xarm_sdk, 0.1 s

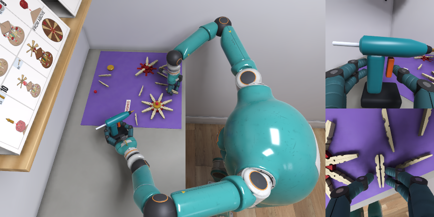R 424 -298 19, -1 0 -100, -29 -96 0, 22, tips 0 -20 146, 12 19 147, -12 19 147. L 630 28 115, 67 -74 -8, -74 -67 -1, 46, tips 0 32 146, 12 -31 147, -12 -31 147. Base. Camera 311 537 1067, 11 -56 -82, -98 -19 -1
right.set_servo_cartesian([424.4, -298.1, 19.2, 179.9, 0.4, -16.8])
right.set_gripper_position(150)
right.move_thumb(0.0, -20.4, 145.9)
right.move_index(11.5, 18.9, 146.6)
right.move_middle(-11.5, 19.1, 146.9)
left.set_servo_cartesian([629.9, 27.7, 115.4, -169.8, -85.2, -57.9])
left.set_gripper_position(309)
left.move_thumb(0.0, 32.1, 145.5)
left.move_index(11.5, -30.7, 147.0)
left.move_middle(-11.5, -31.0, 146.9)
base.move(0.0, 0.0, 0.0)

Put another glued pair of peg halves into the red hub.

right.set_servo_cartesian([425.4, -295.5, 17.0, 179.6, -0.5, -16.5])
right.set_gripper_position(151)
right.move_thumb(0.0, -20.3, 146.0)
right.move_index(11.5, 18.8, 146.9)
right.move_middle(-11.5, 18.9, 147.0)
left.set_servo_cartesian([629.9, 27.6, 115.9, -169.9, -85.2, -57.8])
left.set_gripper_position(208)
left.move_thumb(0.0, 25.7, 144.4)
left.move_index(11.5, -25.9, 146.0)
left.move_middle(-11.5, -26.4, 146.4)
